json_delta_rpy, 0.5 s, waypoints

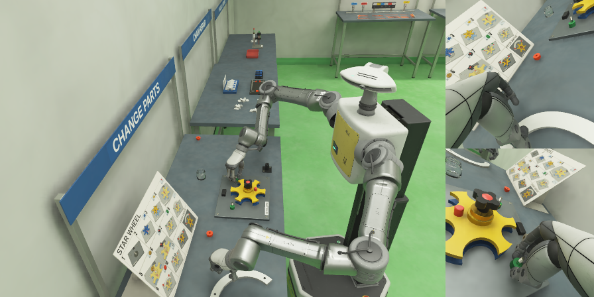R 574 -160 31, 0 7 -100, 79 61 4, 13, tips 16 36 134, 26 66 135, 6 65 135, -11 47 60. L 680 390 57, 0 0 -100, -69 72 0, 27, tips 15 -21 122, 17 -80 124, 7 -47 80, -11 -44 71. Base. Camera 696 1084 1070, -4 -83 -56, -100 8 -5

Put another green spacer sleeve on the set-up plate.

{"right": {"position": {"x": 0.0, "y": 0.0, "z": -1.3}, "rotation": {"roll": 0.0, "pitch": -0.1, "yaw": 0.0}, "grip": 0.17, "thumb": {"thumb_x": -0.2, "thumb_y": -2.1, "thumb_z": 0.2}, "index": {"index_x": -0.1, "index_y": 1.4, "index_z": 0.1}, "middle": {"middle_x": 0.0, "middle_y": 2.5, "middle_z": 0.3}, "ring": {"ring_x": 0.0, "ring_y": -0.8, "ring_z": 0.6}}, "left": {"position": {"x": 0.0, "y": 0.2, "z": -0.1}, "thumb": {"thumb_x": 0.0, "thumb_y": 0.2, "thumb_z": 0.0}, "index": {"index_x": -0.7, "index_y": -0.3, "index_z": 0.3}, "middle": {"middle_x": 0.0, "middle_y": 0.0, "middle_z": 0.1}, "ring": {"ring_x": 0.0, "ring_y": 0.0, "ring_z": 0.1}}}
